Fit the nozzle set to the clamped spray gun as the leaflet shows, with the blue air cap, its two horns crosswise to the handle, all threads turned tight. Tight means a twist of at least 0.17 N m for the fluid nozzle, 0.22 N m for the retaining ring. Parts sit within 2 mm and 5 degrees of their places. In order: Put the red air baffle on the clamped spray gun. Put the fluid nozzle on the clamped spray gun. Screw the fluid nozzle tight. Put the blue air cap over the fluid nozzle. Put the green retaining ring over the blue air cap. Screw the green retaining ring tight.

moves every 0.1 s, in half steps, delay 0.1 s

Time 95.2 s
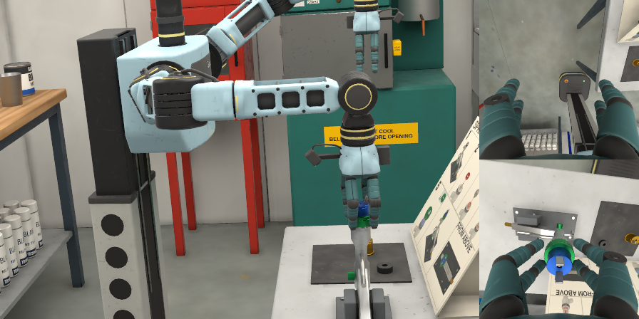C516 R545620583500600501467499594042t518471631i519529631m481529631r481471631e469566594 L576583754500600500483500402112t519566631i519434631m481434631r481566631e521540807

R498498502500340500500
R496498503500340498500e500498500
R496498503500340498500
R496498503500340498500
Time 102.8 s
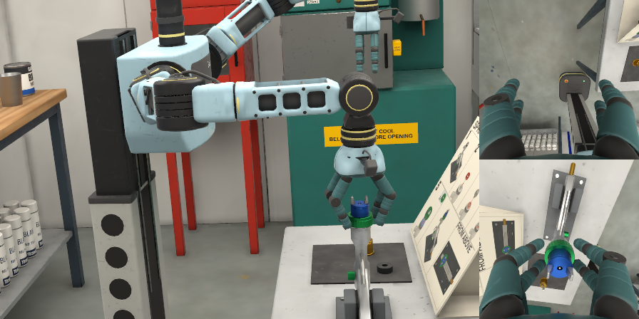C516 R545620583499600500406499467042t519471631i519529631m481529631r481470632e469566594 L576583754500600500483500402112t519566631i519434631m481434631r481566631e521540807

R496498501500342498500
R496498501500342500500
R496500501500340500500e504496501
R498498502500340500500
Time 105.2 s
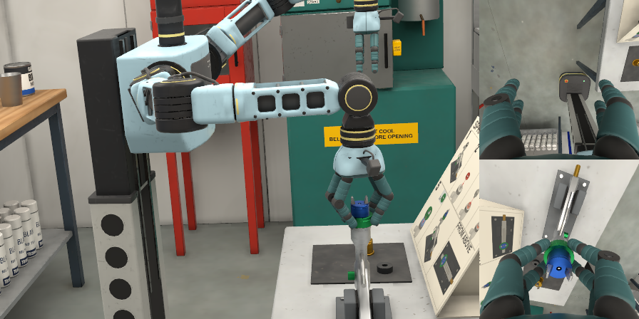C516 R545621583499600500400499503024t519480630i519520630m481521631r481479631e469567594 L575583754500600500483500402112t519566631i519434631m481434631r481566631e522540807

R498498502500660500500
R500498502500660500500e507494503
R500498502500660500500
R500496502500660500500
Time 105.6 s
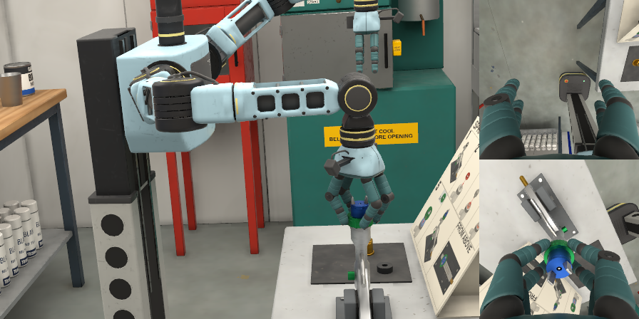C516 R545621583500600501440499580024t519480630i519520630m481521631r481479631e469566594 L575583754500600500483500402112t519566631i519434631m481434631r481566631e522540807

R500498502500660500500
R500498500500660500500
R500498500498660500500e502496502
R500498500500660500500
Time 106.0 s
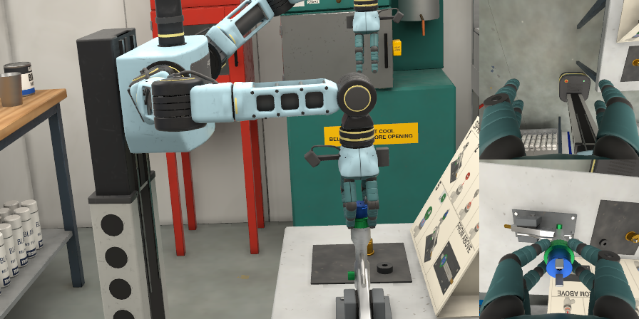C516 R545621583500600500536500593024t519480630i519520630m481521631r481479631e468566594 L575583754500600500483500402112t519566631i519434631m481434631r481566631e522540807

R500498500500660500500m500479492
R500498500500660500500e505490503
R500498500500652500500
R500496500500610500500
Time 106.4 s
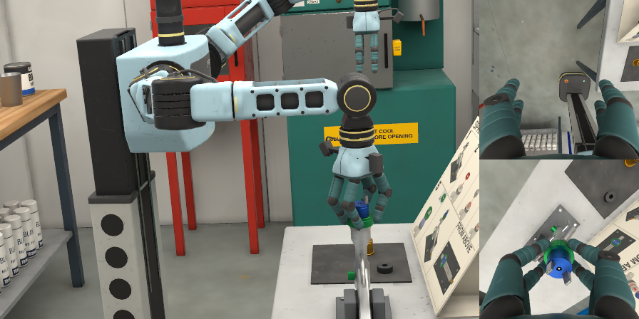C516 R545621583500600500591500542024t519480630i519520630m481521631r481479631e468565594 L575583754500600500483500402112t519566631i519434631m481434631r481566631e522540807

R500496500500562500500
Ri500481492m500478491r500522491
hold
hold
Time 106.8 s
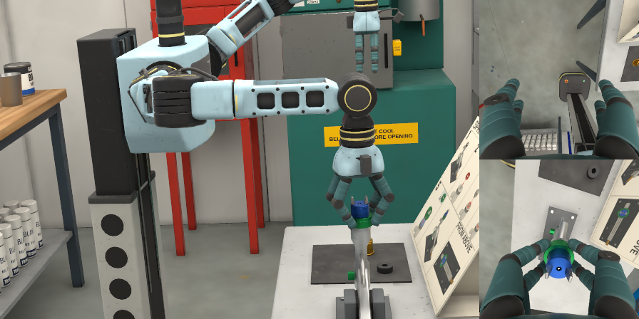C516 R545621583500600500599500516024t519480630i519520630m481521630r481479631e469565594 L576583754500600500483500402112t519566631i519434631m481434631r481566631e522540807

hold
R498498500
hold
hold
hold
R498498500500500500500
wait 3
Rt500508497i500486495m500484494r500516494
Rt500502500i500496499m500495499r500505499
Rt500499500i500501500m500501500r500499500
Rt500497500i500503500m500504500r500497500
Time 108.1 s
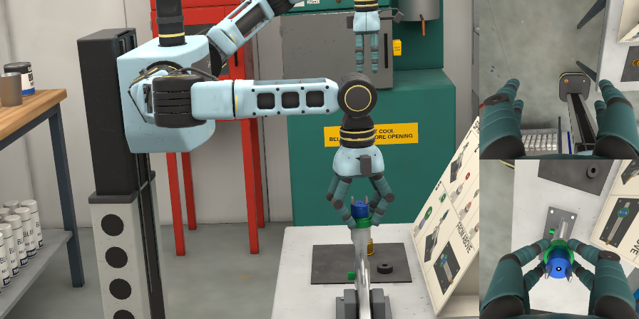C516 R545621583500600500599500516027t519478630i519521630m481523631r481477631e468565594 L576583754500600500483500402112t519566631i519434631m481434631r481566631e522540807

Rt500495500i500506500m500505500r500494500
Rt499493500i500508500m500506500r500493500
Rt499493501i500508501
Rt499496501i500504501r500497500
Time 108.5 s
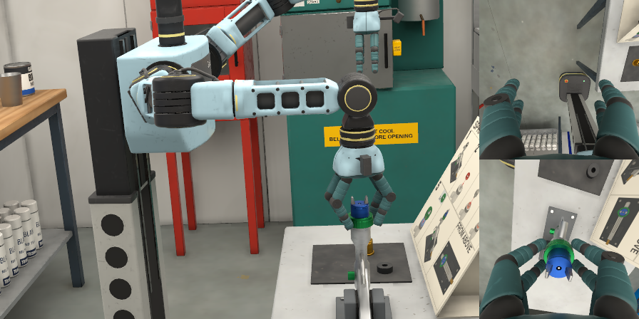C516 R545621583500600500599500516040t519472630i519528631m481528631r481472631e468565594 L576583754500600500483500402112t519566631i519434631m481434631r481566631e522540807

R498498502500488500500r500499500
R498498502500446500500t500501500
R498496502500398500500t500501500
R498496500500364500500
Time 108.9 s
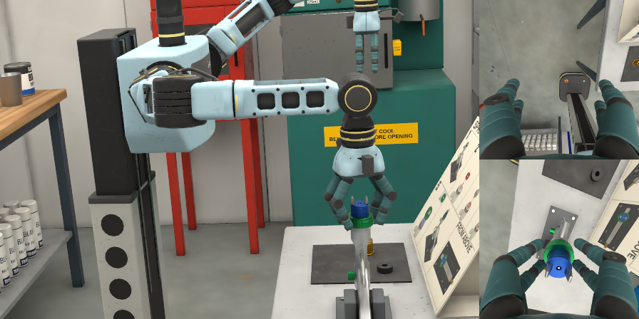C516 R545621583500600500592500538043t518471631i519529631m481529631r481471631e469565594 L576583754500600500483500402112t519566631i519434631m481434631r481566631e521540807

R498498500500348500500
R498498500500344500500
R496498503500342500500e504498501
R496498503500342500500
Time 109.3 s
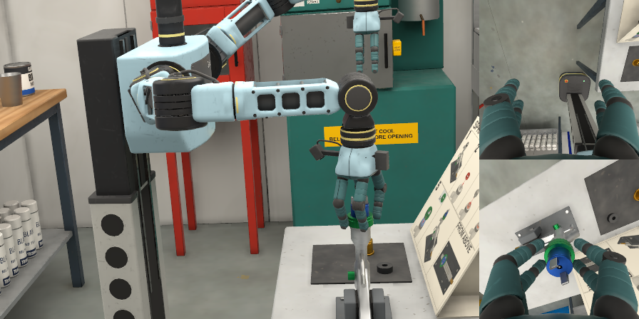C516 R545621583500600500532500595042t518471631i519529631m481529631r481471631e469566594 L576583754500600500483500402112t519566631i519434631m481434631r481566631e521540807

R496498503500340500500
R498498502500340500500
R498498502500342500500
R498500502500342498500e506498501
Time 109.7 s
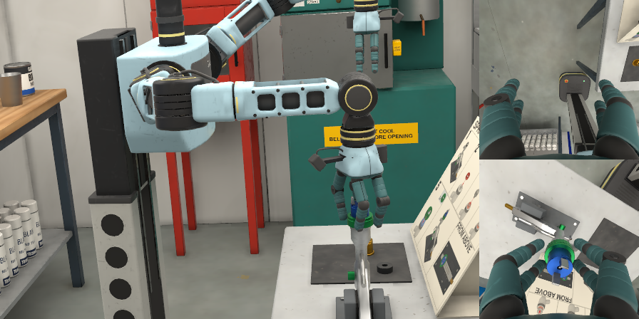C516 R545621583499600500437499578042t518471631i519529631m481529631r481471631e469566594 L576583754500600500483500402112t519566631i519434631m481434631r481566631e521540807

R498498502500342498500
R498498502500342498500
R496498503500342500500
R498498500500342500500
